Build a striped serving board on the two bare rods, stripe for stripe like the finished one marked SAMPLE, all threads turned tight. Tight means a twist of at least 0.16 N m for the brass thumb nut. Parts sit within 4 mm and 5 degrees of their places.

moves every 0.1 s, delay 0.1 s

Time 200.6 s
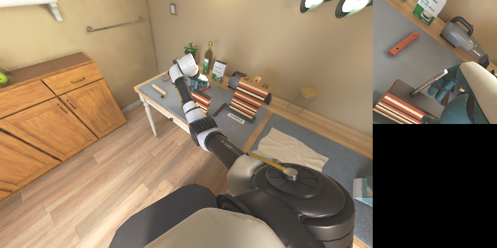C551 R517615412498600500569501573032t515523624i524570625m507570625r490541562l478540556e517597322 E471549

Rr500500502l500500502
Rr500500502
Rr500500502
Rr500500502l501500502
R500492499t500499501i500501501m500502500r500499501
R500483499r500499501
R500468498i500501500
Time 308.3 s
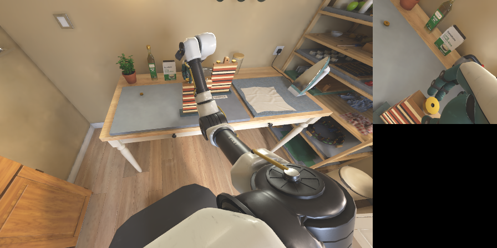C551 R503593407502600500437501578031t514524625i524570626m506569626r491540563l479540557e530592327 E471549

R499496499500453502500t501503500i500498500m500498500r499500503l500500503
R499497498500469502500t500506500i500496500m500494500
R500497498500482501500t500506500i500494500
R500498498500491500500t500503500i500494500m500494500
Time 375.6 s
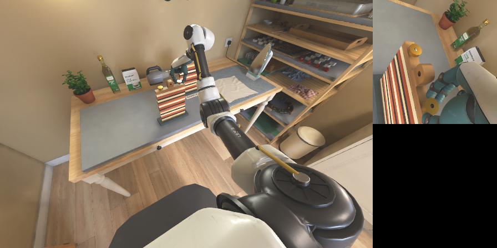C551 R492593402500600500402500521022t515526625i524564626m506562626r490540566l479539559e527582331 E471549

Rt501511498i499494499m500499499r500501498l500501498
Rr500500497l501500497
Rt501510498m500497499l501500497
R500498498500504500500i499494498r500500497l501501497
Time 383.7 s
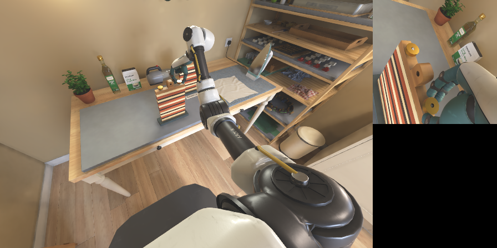C551 R492593402500600500403500524022t515528624i524565626m507565625r490540565l479539559e526583331 E471549

R500498498500524500500t500503499i499497499m500499499
R500498499500543500500t501508498i499496499m499498499r500501498l500500498
R500499498500555500500t501512498m499498499r500500497l501500497
R499498498501561500500t502511497i499495498m500497499
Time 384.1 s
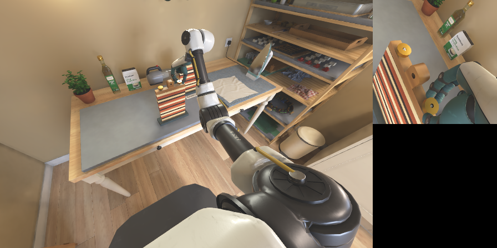C551 R492593402500600500419500558020t514529624i524564626m506564625r490540565l479539559e524592326 E471549

R499498498501563500500i499493498r500500497l501501497
R499498498500562500500t503510497i498491498m500495498r500500497
R499498498500562500500l500500498
R499498498500562499500i498492498r500500497l500500498
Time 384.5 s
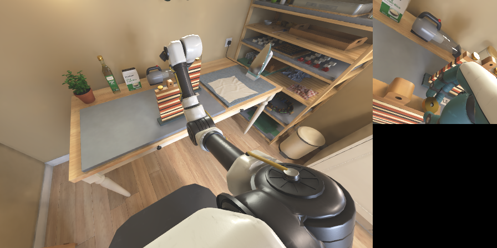C551 R492593402499600500487500599019t514530624i524564626m506564625r491540561l479540555e510596320 E471549

R499498498500555498500
R499498498500539498500r499501497l500501498
R499498498500514499500t501506499i499496499m500498500r500500499l500500499
R500498498500486499500t500501500i500499500m500499500r500500501l500500501
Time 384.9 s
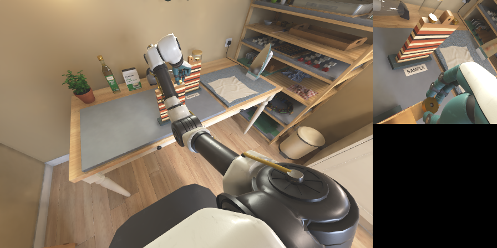C551 R492593402500600500548500588019t514530624i524564626m506563624r490541558l479540553e501591318 E471549

R500498498500462500500t500498500i500502500m500502500
R500498499500444500500t500496500i500504500m500504500
R500498499500437500500m500504500
R499498499500434500500t500498500
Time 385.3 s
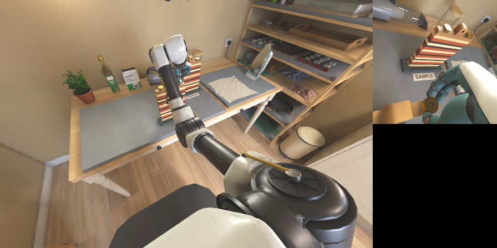C551 R492593402500600500498500600025t515527624i524567626m506566625r491540559l479540554e511596320 E471549

R499498499500435500500i500502500r500500502l500500501
R499498499500434500500t500499500m500501500l500500502
R500497499500437501500m500501500l500500503
R500497498500449502500m500501500r500500502
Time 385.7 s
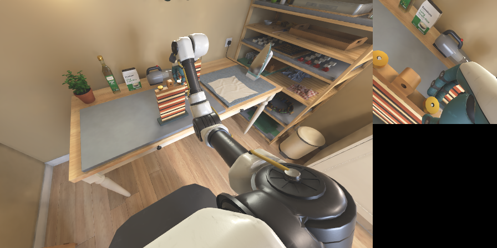C551 R492594402502600500423501563028t514525624i524569626m506568625r491540561l478540555e525590328 E471549

R499497498500464502500t501504500i500493499m500496500r500500505l501499504
R499498498500479501500
R499497499500489500500i500493499
Rt500499500i499500500m500496500
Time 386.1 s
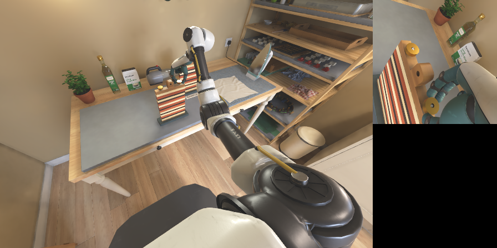C551 R492593402500600500403500524022t515528624i524564625m506565625r491540566l479539560e527583331 E471549

Rm500496500
R501498498m500498500
R501498498500500500500t500505499i500497499r499500499l500500499
Rt500507499i500496499m500499499r499500497l500500497
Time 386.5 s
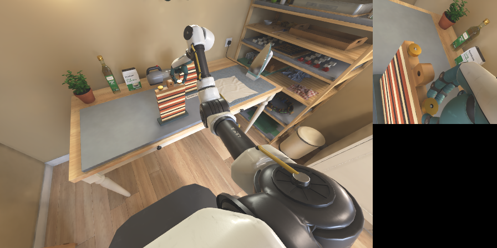C551 R492593402500600500402500522022t515526624i523565625m506562625r491540566l479539560e527582331 E471549

Rt500506499
R499498498500504500500t500506499m500498499r500500497
R499498498500520500500t501507499i500495499r500500497l501501497
R499498498500537500500
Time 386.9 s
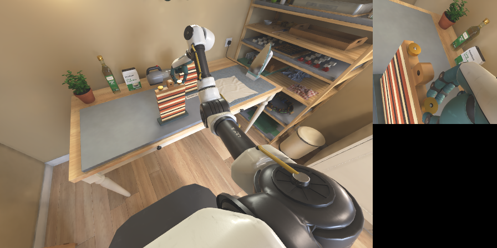C551 R492593402500600500403500525020t515529624i523564625m506563625r490540563l479539557e527584330 E471549

R499498497500552500500t502508498i499494499m500496499r500500497
R499498497500560500500t502509498r500501497l500500498
R499499498500563500500t503510497i499493498m500495498l500500498
R499499498500565500500r500501497l500500498
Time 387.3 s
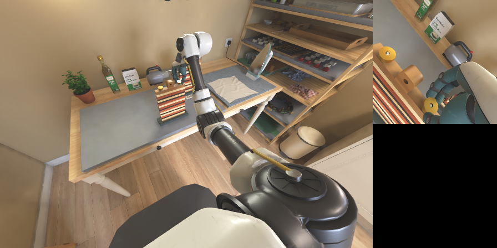C551 R492593402500600500441500581019t514529624i524563626m506562625r490540559l479540554e519595323 E471549

R498499498500565499500l500501498
R498498497500566499500t504511497r500501498
R498498497500556498500
R498498497500542498500t503508498i499495499m500497499l500501499
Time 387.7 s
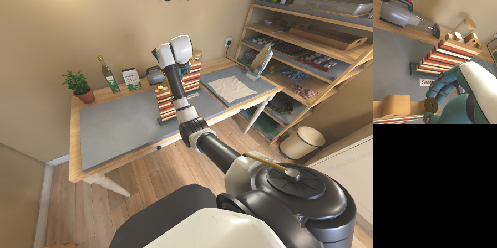C551 R492593402499600500523501597018t514529624i524563625m506562625r490541557l478541552e503593318 E471549

R499498498500511499500t501503500i499498500m500499500l501500500
R499498498500480499500t500499500i500501500m500501500r500499501l500500501
R500499498500454500500t500497500i500502500m500502500l500499501
R499499499500440500500t499495500i500503500m500504500
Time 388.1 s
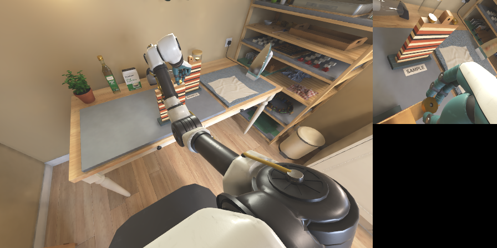C551 R492593402500600500528500596021t514529624i524565626m506563625r490541557l478541552e505594318 E471549

R499498499500435500500
R499497499500434500500t500498500i500501499
R499498499500434500500i500501500m500502500r500500502l501500501
R500498499500434500500i500501500m500502500r500500504l501499504
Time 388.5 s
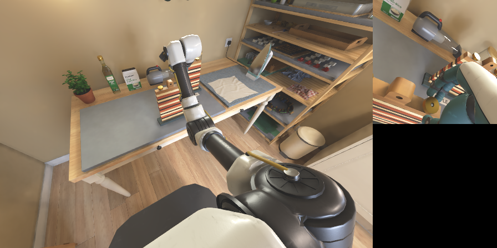C551 R492593402501600500447501585028t514525624i524568625m506567625r490541557l478541552e521594325 E471549

R500497499500443501500t501500500r500499504l500499503
R500496499500456502500t501503500i499495499m500496500r500500507l500499506
R499497498500473501500t501504500i499494499m500495500
R499498498500485501500i500494500m500495500
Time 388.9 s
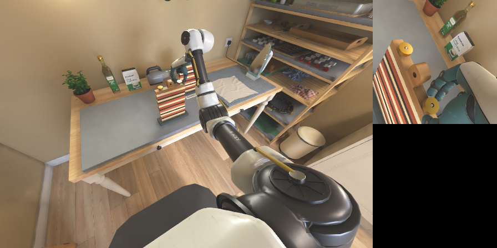C551 R492593402500600500405500531025t515526624i524566625m506566625r490540564l478539558e526584331 E471549

R500498498500500500500t500503500i500496500m500495500
R501498499499513500500t500498500i500502500m500498500
R501499498500532500500t500503499i499499499
R500499498500548500500t501508498i499496499m500497498r500500497l501500498
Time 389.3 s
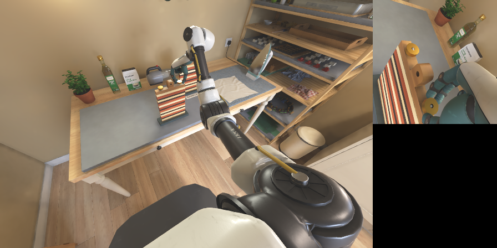C551 R492593402500600500406500534022t515526624i524564625m506563626r490540566l478539559e527587329 E471549

R499499497500559500500
R498498498500562500500t502508498m500496498r500500497l501501497
R498498498500562500500t502509498i499495498r500500497l501500497
R498498498500563499500t503510498m499496498
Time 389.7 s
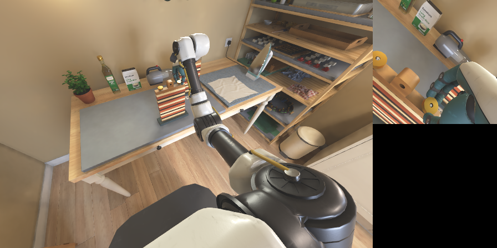C551 R492593402499600500455500589020t514528624i524564625m507562625r490540563l479540557e516596322 E471549

R498498497500563499500r500500497l500500498
R498497497500562499500t503509498r500500497l500500498
R498497498501548499500l500500498
R498497498501529498500t502507499r500500498l500500498
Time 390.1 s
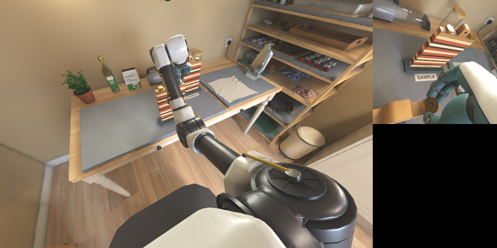C551 R492593402499600500535501594019t514529624i523564625m506563625r491540559l479540554e502592318 E471549

R499497498500501499500t501503499i500498499m500498499r500501500l500501500
R499498498500476499500t500499500i500501500m500501500r500500501l500500501
R500498499500453500500t500497500i500503500m500503500
R500498499500441500500t499497500m500503500
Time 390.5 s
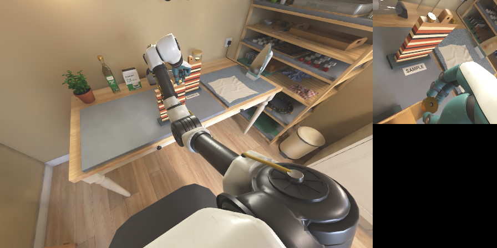C551 R492593402500600500530500596021t515529624i523566625m506563625r491540559l479540554e505594318 E471549

R500497499500436500500
R500498499500434500500m500501500
R499498499500434500500m500502500r500500501l500500501
R499498499500434500500t501499500i500501500m500503500r500500503l500500502
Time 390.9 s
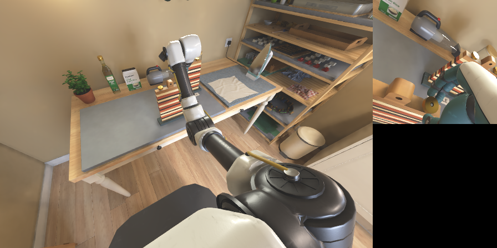C551 R492593402501600500449501586026t514526624i523567625m506566625r491540560l479540554e521594324 E471549

R500497499500442501500
R500497498500455502500t501501501i500499501m501498501r499500505l500500505
R500498498499470501500t500503501i500496501m501496501
R499498498500483501500t500504500m500495500
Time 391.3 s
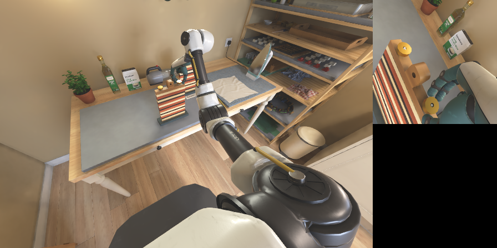C551 R492593402500600501405500532027t515526624i523568626m506567626r490540564l478539558e527584330 E471549

R500498498500492500500t500505500i500493500m500494500
Rt500501500m500494500
Rt500503499i500497499m500498499
Rt500508498i499496498m500498498r500500499l501500498
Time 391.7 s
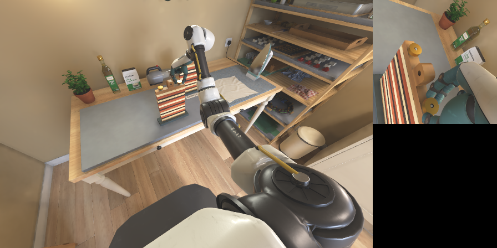C551 R492593402500600500402500521021t515527625i524563627m506563626r490540566l478540560e527583331 E471549

Rt501513496i499494497m500497497r500500497
Rm500496498l501500497
Ri499492498m500494498r500500497
R500497498500513500500r500500497l501500498
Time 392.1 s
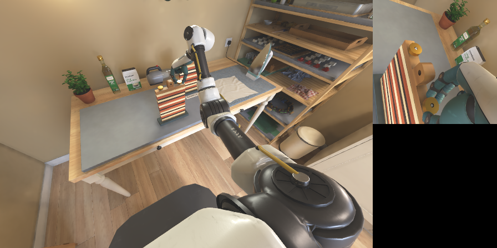C551 R492593402500600500402500522019t515530624i524564626m506563625r490540563l479540557e527583331 E471549

R500498498500530500500l501500498
R499498498500547500500r500500497l500500498
R499498498500557500500
R499498498500563500500r500501497l500500498
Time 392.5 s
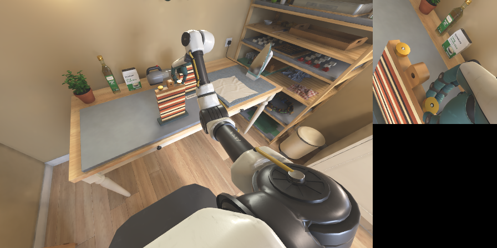C551 R492593402500600500420500560019t514529624i524563626m507563625r490540560l479540555e524593326 E471549

R499498498500565500500
R499498498500564499500r500501498l500501498
R499498498500565499500
R499497497500561499500
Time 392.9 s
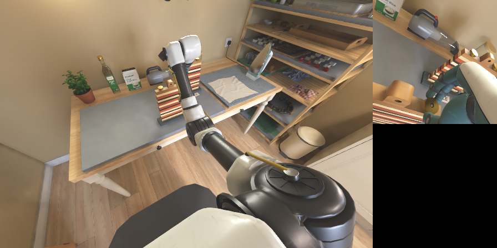C551 R492594402499600499493500600019t514529624i524563626m507563625r490541558l478540553e508595319 E471549

R499497498500550499500t503512497r500501499l500501499
R499497498500525499500t502506499i499496499m500498499
R499498498500492499500t501500500i500499500m500499500r500500501l500499500
R500498498500463499500t500498500i500502500m500502500r500499501l500499501
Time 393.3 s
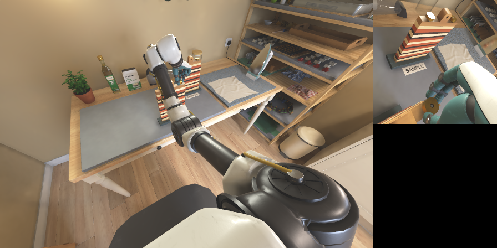C551 R492593402499600500544500590020t514529624i524563626m507563625r490542557l478541552e502592318 E471549

R500498498500444499500t500496500i500504500m500504500
R499498499500436500500t499496500m500504500
R499498499500435500500t500498500
R499498499500434500500i500503500m500503500r500500501l501500501
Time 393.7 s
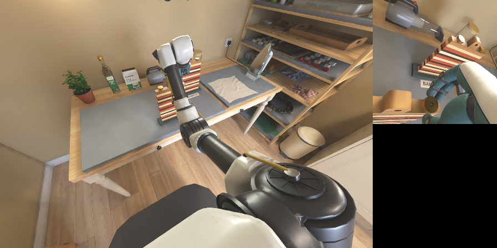C551 R492593402500600500475500597027t514525624i524567626m507567625r490541558l478540553e515596322 E471549

R499498499500434500500m500502500r500499503l501499504
R499498499500438501500i500501499r500500506
R500497499499451502500r500500505l500500503
R499497498499466502500t501504501i500493500m500494500r500500505l500500504
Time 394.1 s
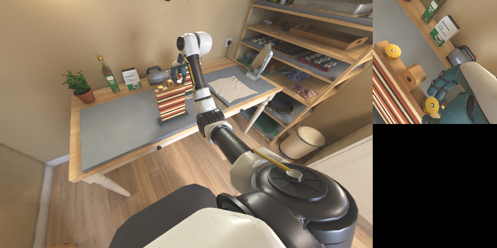C551 R492594402501600501411501546030t514525624i524569625m507569626r490540562l479539556e526587329 E471549

R499497498500480501500t501504500i500495500
R500498498500493500500t500504500i500495500m500494500
R500498498500508500500i499494500m500499500
R500499498500524500500t500501500i499499500m500498499
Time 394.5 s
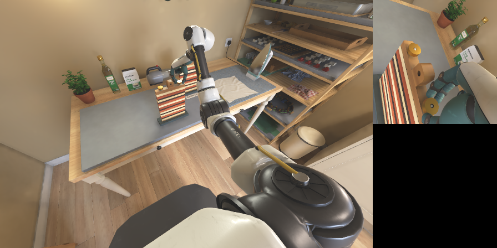C551 R492593402500600500403500524022t515527625i524564626m507564626r490540566l478539559e527584331 E471549

R500499498500542500500t501506499i499497499m499496498r500500499l501500499
R500499498500555500500t502509498i499497498m499495498r500500497l501500497
R499498498500561500500t502510497i499495498
R499498498500562500500t502510497r500500497
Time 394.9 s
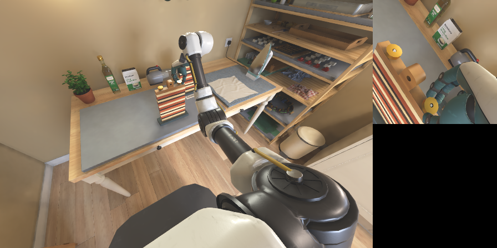C551 R492593402500600500432500573020t514529624i524564625m506563625r490540564l479539558e521594324 E471549

R499498498500563500500t502510497i499494498m500496498r500500497l500500498
R499498497500562499500l500500498
R498498497500562499500i499493498r500500497l501501498
R498497498500554498500m500496499r500500497l501501498
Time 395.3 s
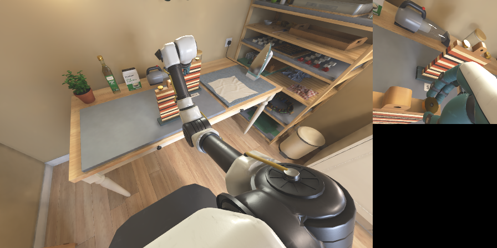C551 R492594402499600499508501600019t514529624i524564625m506562625r490540561l479539555e506595318 E471549

R498497498501538498500
R499497498500514499500t501505499i500496499m500497499r500500499
R499498498500486500500t500501500i500499500m500499500r500500501l500499501
R500498498500462500500t500498500i500502500m500502500
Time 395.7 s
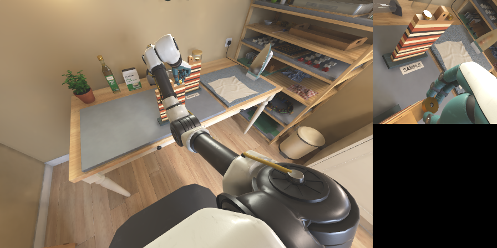C551 R492594402500600500546500589019t514529624i524564625m506563625r491540559l479540553e502592318 E471549

R500498499500445500500t500496500i500504500m500504500
R499498499500437500500
R499498499500435500500t500498500
R499498499500435500500
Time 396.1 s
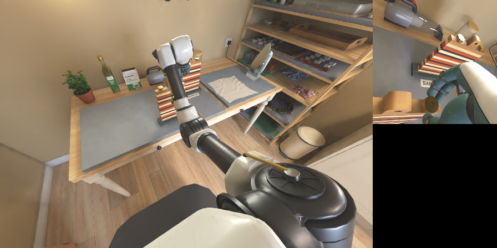C551 R492594402500600500467501594027t514526624i524568625m506567625r491540560l479539554e515596322 E471549

R500498499500433500500m500502500r500500502l500500502
R500497499500438501500t500499500r499501504l500500503
R500497499500450502500l500500504
R499497498500465502500t501504500i500495500m500495500r499501504l500500504
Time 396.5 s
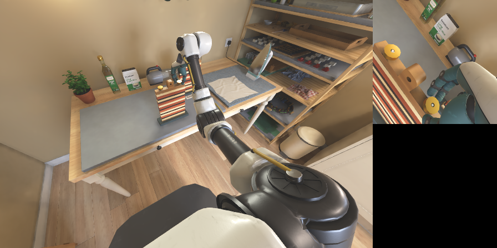C551 R492594402501600500412501547028t514525624i524568625m506568625r490540563l479539557e526587329 E471549

R500498498500479501500m500495500r500500503
R500497498500489500500i500495500
Rt500498500i500494500m500498500
R500498499t500502499i499497499l500500499
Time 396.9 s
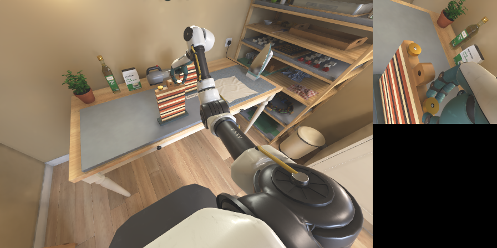C551 R492593402500600500402500522022t515528624i524565626m506565625r490540566l479539560e527583331 E471549

Rt500507498i499496498m500497498r500500498l500500498
Rt500507499i499498499m500498499r500500497l501500497
R500498498500500500500i499497499
R500498498t501506499i499496499m500497499r500500497l501501497
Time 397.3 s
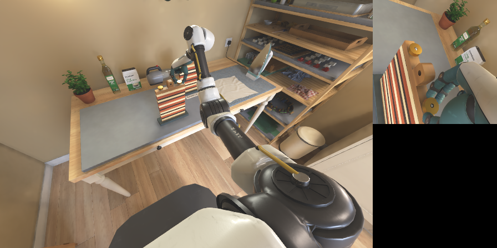C551 R492593402500600500402500522020t515529624i524564626m506564625r490540564l479539558e527583331 E471549

R500498498500507500500t501507499i499494499m500496499r500500497
R500498498500523500500l500500498
R500499498500540500500r500500497l500500498
R500499498500554500500t501507498i499494498l500500498
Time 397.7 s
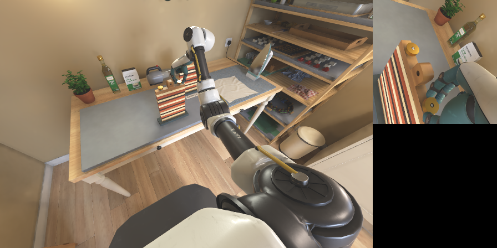C551 R492593402500600500408500539020t514529624i524564626m506563625r490540561l479540555e527588329 E471549

R499499498500561500500t501509498m500495498r500501497l500501498
R499499498500564500500t502510497i499493498l500501498
R499498498500564499500r500501498l500501498
R499498498500566499500r500501498
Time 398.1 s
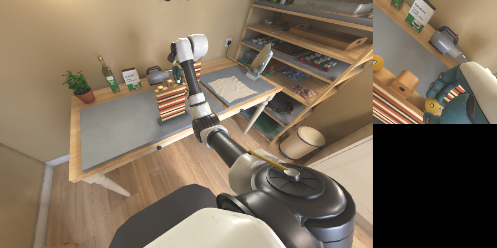C551 R492593402499600500463500593019t514529624i524563626m506563625r490541558l478541552e514596321 E471549

R499498498500564499500l500501499
R499498498500554499500
R499498498500537498500t501507499i499496499m500497499r500501500
R499498498500505499500t500502500i500499500m500499500r500500501
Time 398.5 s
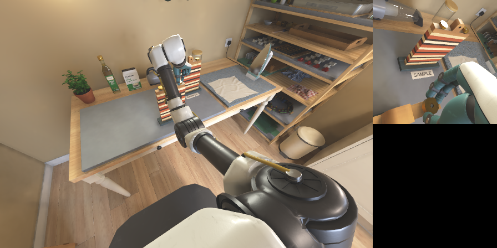C551 R492593402499600500540501592019t514529624i524563626m506563625r490542556l478542551e502592318 E471549

R500498498500474499500t500499500i500501500m500501500l500499500
R500499499500450500500t500497500i500503500m500503500r500499500
R500499499500439500500t500496500i500503500m500504500
R499498499500434500500
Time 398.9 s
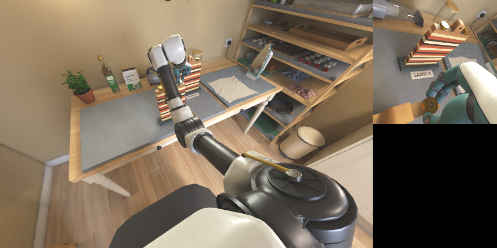C551 R492594402500600500505500600024t514527624i525566626m506565625r490541557l478541551e510596320 E471549

R499497499501435500500t500499500i500503500m500502500r500500501l501500501
R499498499500434500500m500502500r500499504l501498503
R499498499500435501500t501500500i499501499l501498505
R500497498500445501500r500499506l500499503
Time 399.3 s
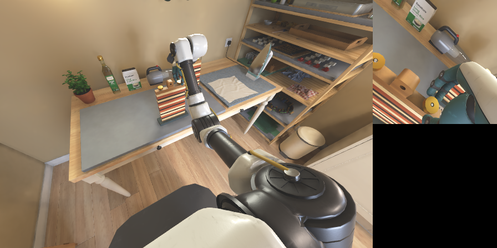C551 R492594402502600500427501568029t514525624i524569626m506568625r491540559l479540553e524591327 E471549

R500496498500459502500t501505500i499494500m500495500r499500506l500500506
R499497498500474501500i500496500
R499497498500487501500i500495500m500495500
R500498498500503500500t500499500i500499500
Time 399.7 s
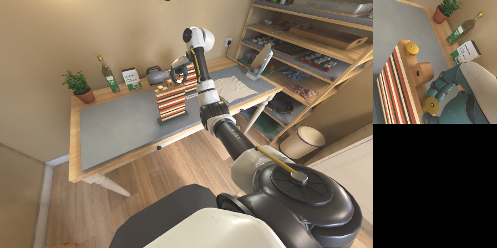C551 R492594402500600501403500524022t515528624i524565626m506565625r490540565l478539559e527583331 E471549

R500498498500517500500t500504499i500497499l501500500
R500499498500536500500t500508498i499496499m500497498r500501498l501500498
R500499498500551500500t501512497i499494498m500495498r500500497
R499498498500559500500l501500497
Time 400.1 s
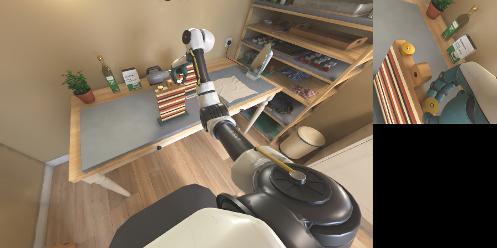C551 R492594402500600500415500552020t514530624i524565625m506564625r490540565l479539559e525591327 E471549

R499498498500561500500i499493498r500500497
R499498498500563500500r500500497l501500498
R499498498500563500500t503510497m499495498l500500498
R499498498500563499500r500500497l500500498
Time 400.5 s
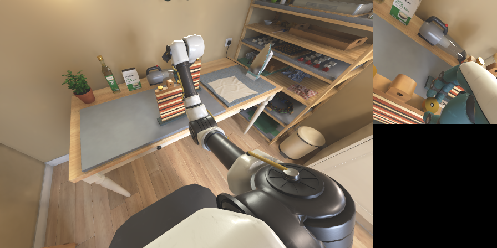C551 R492594402499600500479500598019t514530624i524564625m507564625r490540561l479539556e511596320 E471549

R499498498500559499500
R499497498500545498500r500501497l500501498
R499498498500525498500t502508498i499495499m500497499
R500498499500496499500t501502500i500498500m500499500r500500501l501500500
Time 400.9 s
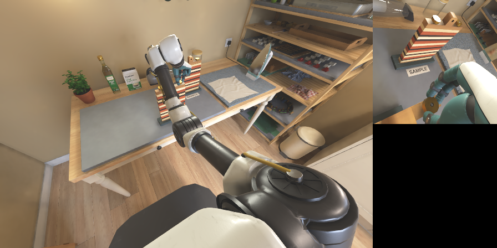C551 R492594402499600500546500589019t515530624i524564625m506563625r490540558l479540553e501591318 E471549

R500498498500470500500t500499500i500501500m500501500l500499501
R500498498500450500500t500497500i500503500m500503500
R500498499500440500500t499497500m500504500
R500498499500435500500
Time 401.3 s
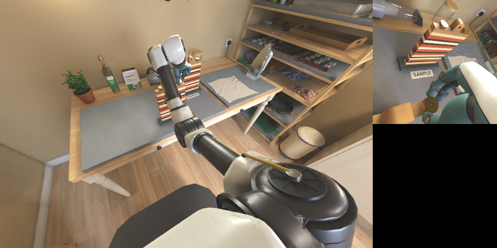C551 R492594402500600500507500600023t515528624i524567626m506565625r490540560l478539554e509596319 E471549

R499498499500434500500
R499498499500434500500t500499500i500501500m500501500r500500502l501500502
R499498499500435501500t500499500m500501500r500501503l501499503
R500497499500444501500r500500504
